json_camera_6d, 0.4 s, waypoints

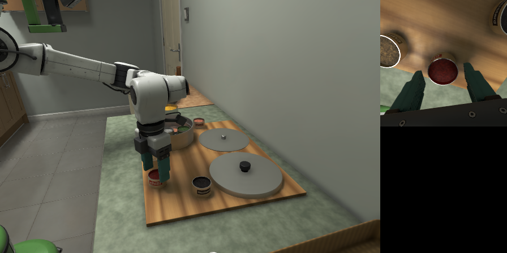R -95 123 626, 3 91 42, 69 28 -67, 66. Base. Camera 429, -2 -91 -41
{"arm": {"position": [-0.095, 0.123, 0.626], "rotation": [0.723, -0.305, 0.620, 0.690, 0.285, -0.665], "gripper": 0.066}, "base": [0.000, 0.000, 0.000]}

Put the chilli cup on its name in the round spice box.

{"arm": {"position": [-0.095, 0.140, 0.633], "rotation": [0.723, -0.305, 0.620, 0.690, 0.284, -0.665], "gripper": 0.059}, "base": [0.000, 0.000, 0.000]}
